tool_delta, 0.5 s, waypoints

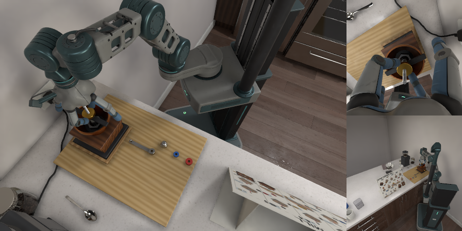R -267 607 362, 0 100 0, 17 0 99, 36, tips 0 -27 157, 97 0 156, 0 28 157, -97 0 156. Base. Camera 1699, 0 87 50, 100 -1 0

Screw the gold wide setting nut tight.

R501501500500500379513t500493501i525500484m500506500r475500484 B500500500
